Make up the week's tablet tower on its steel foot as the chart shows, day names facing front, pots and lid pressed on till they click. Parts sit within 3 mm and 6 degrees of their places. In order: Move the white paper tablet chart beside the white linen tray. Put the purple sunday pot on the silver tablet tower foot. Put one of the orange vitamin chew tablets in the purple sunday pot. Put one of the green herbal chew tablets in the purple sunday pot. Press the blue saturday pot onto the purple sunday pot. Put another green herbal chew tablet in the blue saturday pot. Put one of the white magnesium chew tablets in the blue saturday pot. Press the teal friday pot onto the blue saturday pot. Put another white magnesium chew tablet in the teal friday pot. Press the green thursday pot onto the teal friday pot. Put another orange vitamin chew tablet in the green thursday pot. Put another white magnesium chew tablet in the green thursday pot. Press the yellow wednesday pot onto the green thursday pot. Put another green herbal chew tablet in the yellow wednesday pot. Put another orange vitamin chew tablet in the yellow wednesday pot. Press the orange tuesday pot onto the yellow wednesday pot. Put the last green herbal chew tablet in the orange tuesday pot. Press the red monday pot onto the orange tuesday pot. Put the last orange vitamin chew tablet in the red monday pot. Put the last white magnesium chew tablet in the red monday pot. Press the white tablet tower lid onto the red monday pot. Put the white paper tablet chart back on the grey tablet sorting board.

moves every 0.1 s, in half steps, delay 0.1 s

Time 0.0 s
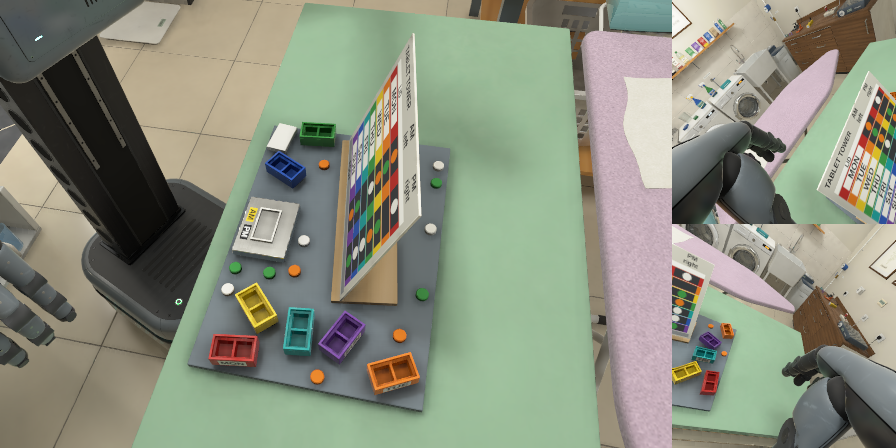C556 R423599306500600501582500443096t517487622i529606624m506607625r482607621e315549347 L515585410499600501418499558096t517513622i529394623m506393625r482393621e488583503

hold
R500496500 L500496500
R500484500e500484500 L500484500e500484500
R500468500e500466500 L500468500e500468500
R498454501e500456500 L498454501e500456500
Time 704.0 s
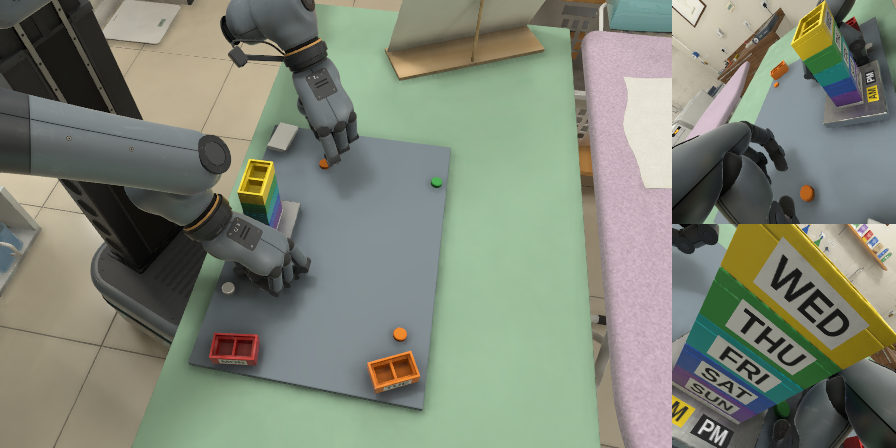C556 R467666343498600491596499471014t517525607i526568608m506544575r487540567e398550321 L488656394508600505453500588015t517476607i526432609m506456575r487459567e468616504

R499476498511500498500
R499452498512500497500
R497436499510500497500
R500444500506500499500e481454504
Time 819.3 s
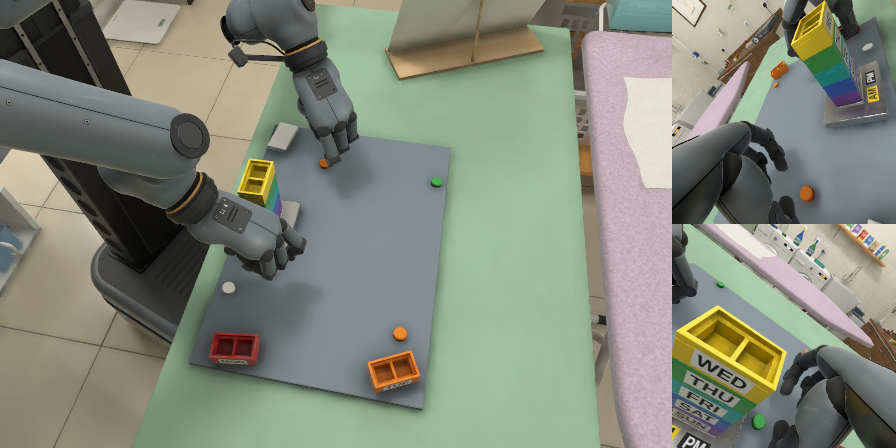C556 R467653343500600500596500470015t517524608i526568609m506544575r487540567e393537322 L488656394508600505453500588015t517476607i526432609m506456575r487459567e468616504

hold
R499516503496500500500
R499536503492500502500
R501550502490500503500
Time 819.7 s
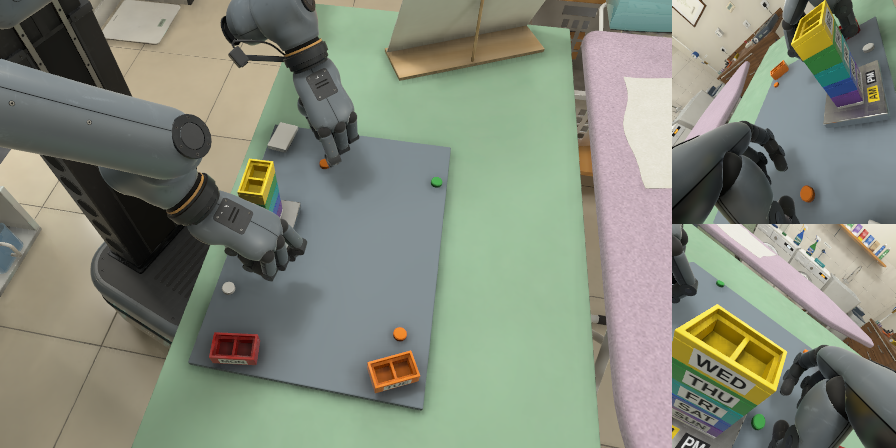C556 R467654343500600499596500471015t517524608i526568609m506544575r487540567e394538322 L488656394508600505453500588015t517476607i526432609m506456575r487459567e468616504

R501554502489500502500
R501544502491500501500
R498530501494500501500
R500518500
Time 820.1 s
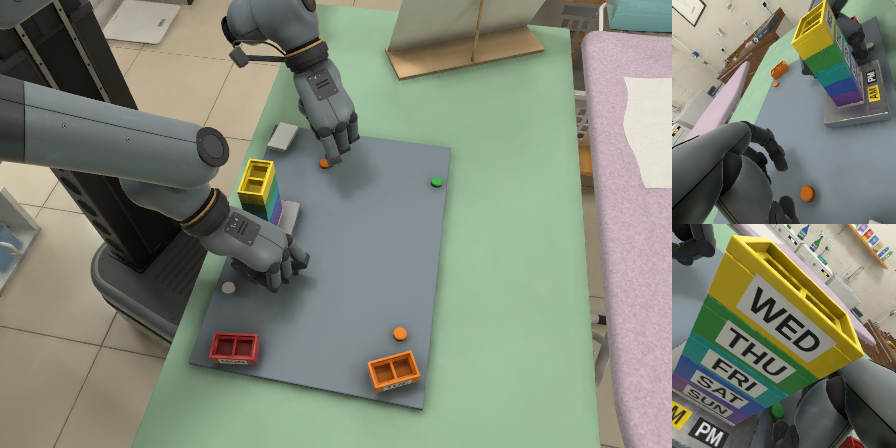C556 R467665343498600492596500471015t517524608i526568609m506544575r487540567e399546322 L489656394508600505453500588015t517476607i526432609m506456575r487459567e468616504

R500514500
hold
hold
hold
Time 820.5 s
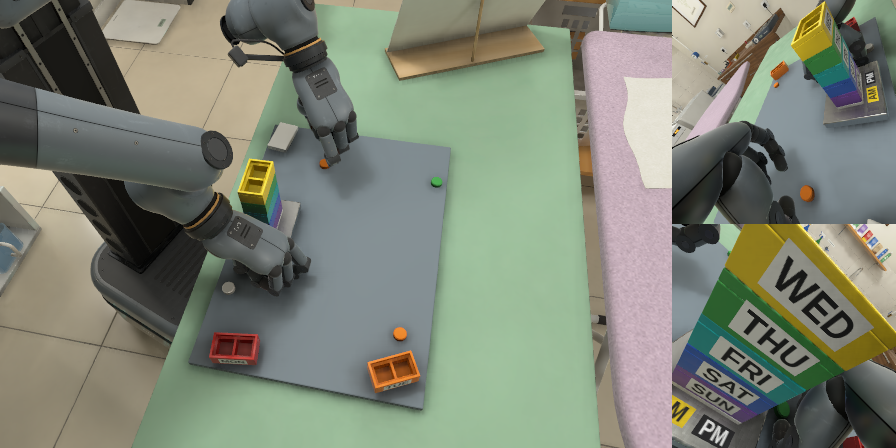C556 R467666343498600491596499471014t517525607i526568608m506544575r487540567e400548322 L488656394509600505453500588015t517476607i526432609m506456575r487459567e468616504

R497494499504500500500
R497476499511500498500
R499452498512500497500
R499438498512500497500
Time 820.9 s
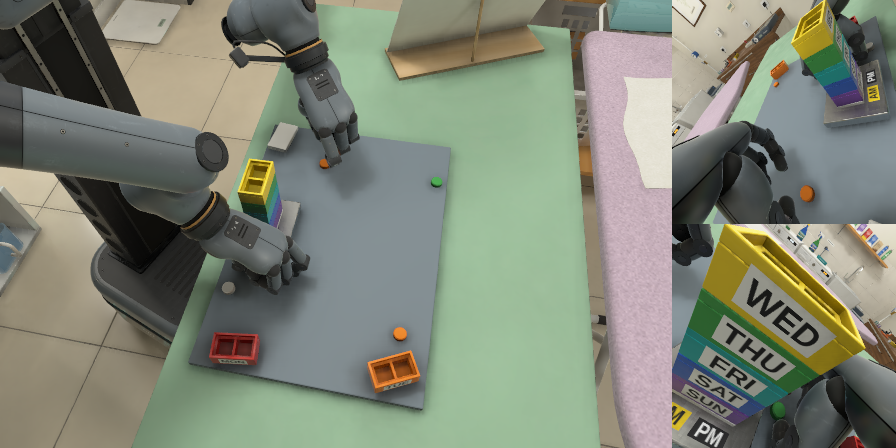C556 R467663343499600496596500471015t517524608i526568609m506544575r487540567e398547321 L489656394508600505453500588015t517476607i526432609m506456575r487459567e468616504

R500444500
R500462500
R500482500
R500496500
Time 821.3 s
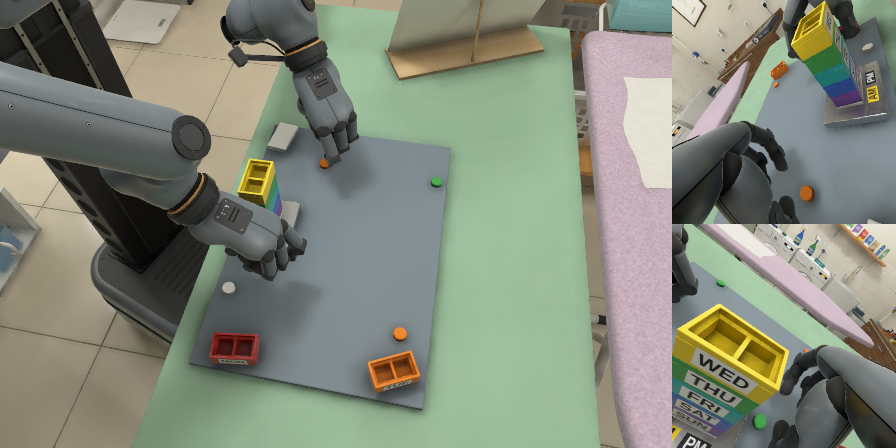C556 R467653343500600500596500470015t517524608i526568609m506544575r487540567e393538321 L488656394508600505453500588015t517476607i526432609m506456575r487459567e468616504

hold
hold
R501516502496500500500
R501534502492500502500
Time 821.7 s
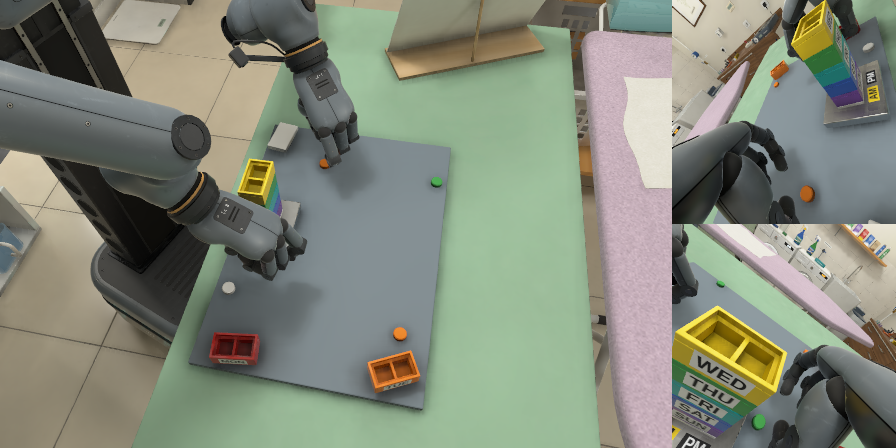C556 R467653343499600499596500470015t517524608i526568609m506544575r487540567e393537321 L488656394508600505453500588015t517476607i526432609m506456575r487459567e468616504

R500550500490500503500
R500554500490500503500
R498544501492500502500
R499528503
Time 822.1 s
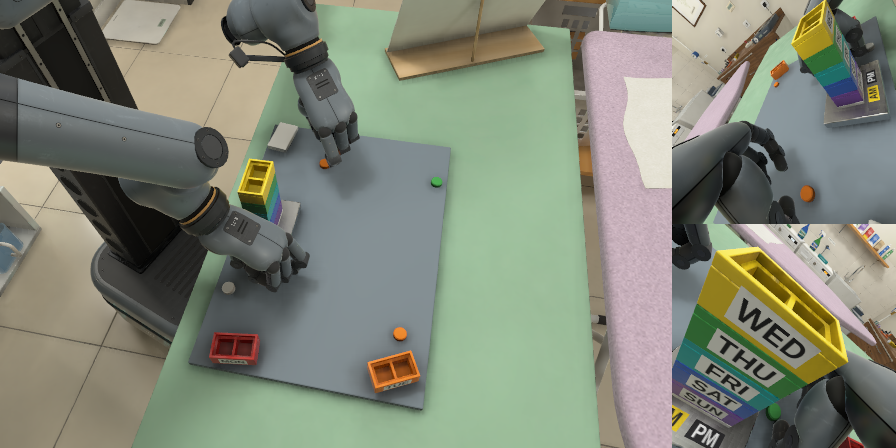C556 R467664343497600493596501471015t517524608i526568609m506544575r487540567e398545322 L489656394508600505453500588015t517476607i526432609m506456575r487459567e468616504

R501518502497500499500
R500514500
hold
hold
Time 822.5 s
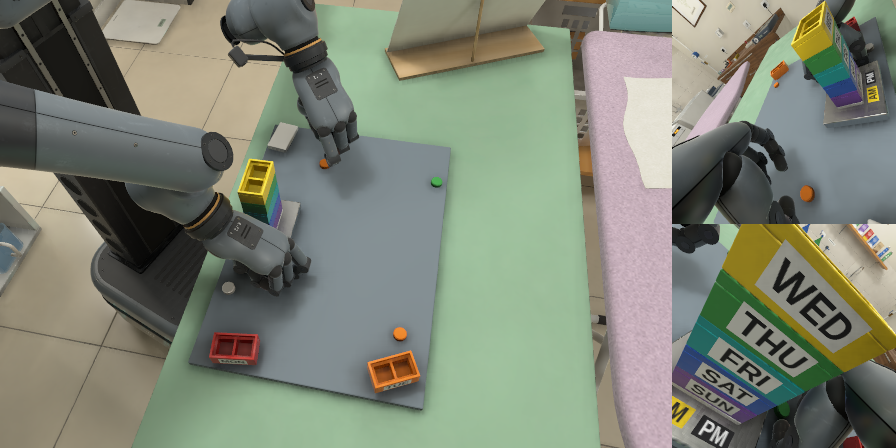C556 R467666343497600491596500471014t517525607i526568608m506544575r487540567e400548322 L488656394508600505453500588015t517476607i526432609m506456575r487459567e468616504

hold
R497494499506500499500
R497476499511500498500
R499452498512500497500e478458499
R499438498510500497500
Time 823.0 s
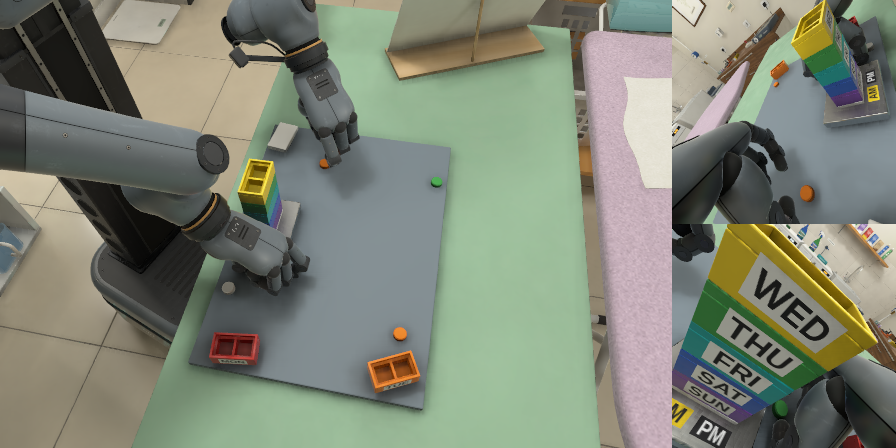C556 R467664343498600495596500470015t517524608i526568609m506544575r487540567e397547321 L488656394508600505453500588015t517476607i526432609m506456575r487459567e468616504

R500444500505500497500
R498462501
R500482500
hold
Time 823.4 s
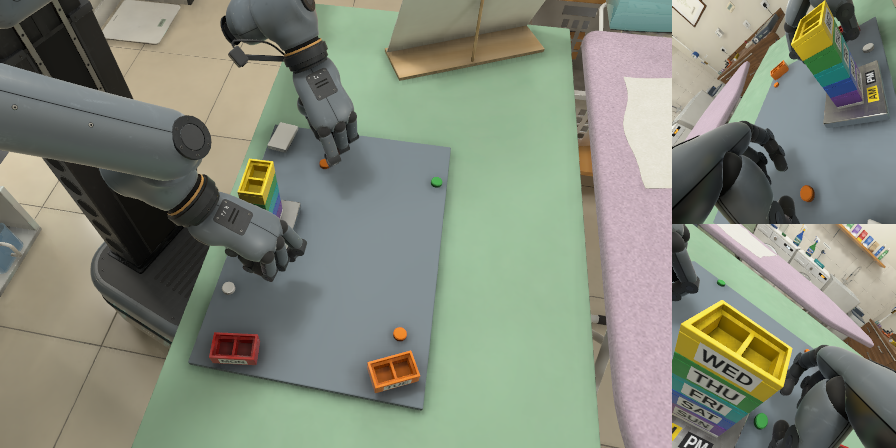C556 R467653343500600500596500470015t517524608i526568609m506544575r487540567e393538321 L488656394508600505453500588015t517476607i526432609m506456575r487459567e468616504

hold
R500500500
R500502500
R500516500497500502500
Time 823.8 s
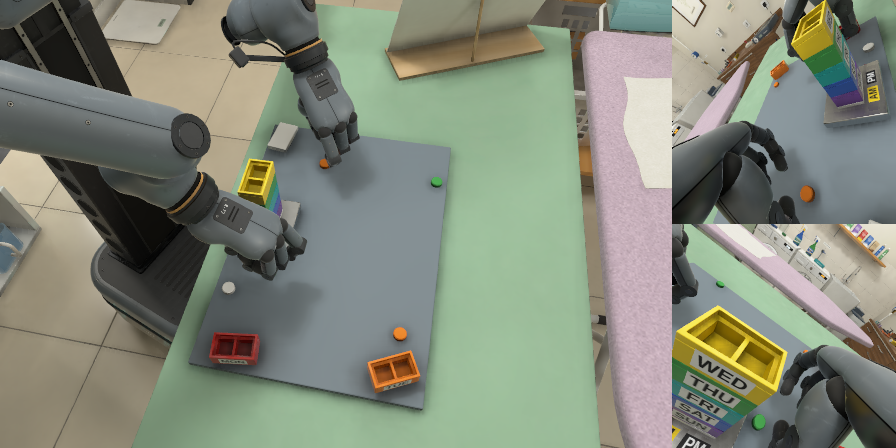C556 R467653343500600500596500470015t517524608i526568609m506544575r487540567e393537321 L488656394508600505453500588015t517476607i526432609m506456575r487459567e468616504

R501534502492500502500
R501548502490500503500
R501552502490500503500
R500542500492500502500
